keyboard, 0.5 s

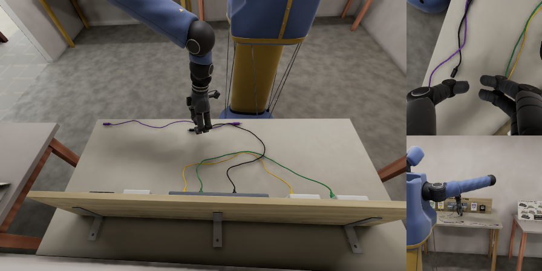R -59 632 476, -12 97 -19, 39 -13 -91, 18, tips 0 -21 158, 15 20 160, -15 20 160. Camera 1570, -5 83 56, 100 6 0

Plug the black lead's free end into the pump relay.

> a23 f4 w36 i7 e11 x1
